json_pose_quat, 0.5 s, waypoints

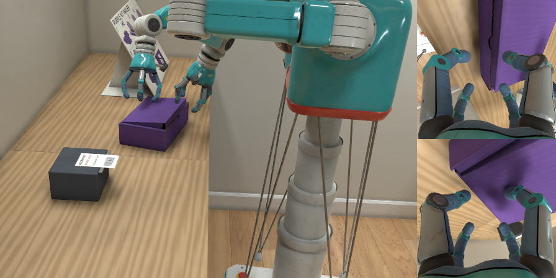R 544 -54 889, 0 46 -89, -18 87 45, 62, tips 0 -37 123, 41 0 124, 0 38 123, -37 0 123. L 391 -20 904, 36 -5 -93, 75 62 26, 62, tips 0 38 123, 38 0 123, 0 -38 123, -38 0 123. Base. Camera 210 1267 1433, 8 -89 -45, -99 -12 6
{"right": {"position": [0.544, -0.054, 0.889], "rotation": [0.023, -0.089, 0.968, 0.235], "gripper": 0.062, "thumb": [0.000, -0.037, 0.123], "index": [0.041, 0.000, 0.124], "middle": [0.000, 0.038, 0.123], "ring": [-0.037, 0.000, 0.123]}, "left": {"position": [0.391, -0.020, 0.904], "rotation": [0.177, 0.435, 0.881, 0.059], "gripper": 0.062, "thumb": [0.000, 0.038, 0.123], "index": [0.038, 0.000, 0.123], "middle": [0.000, -0.038, 0.123], "ring": [-0.038, 0.000, 0.123]}, "base": [0.000, 0.000, 0.000]}

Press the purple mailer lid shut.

{"right": {"position": [0.545, -0.055, 0.886], "rotation": [0.027, -0.090, 0.968, 0.233], "index": [0.038, 0.000, 0.123], "ring": [-0.038, 0.000, 0.123]}, "left": {"position": [0.406, -0.013, 0.873], "rotation": [0.167, 0.435, 0.883, 0.055], "gripper": 0.063}}
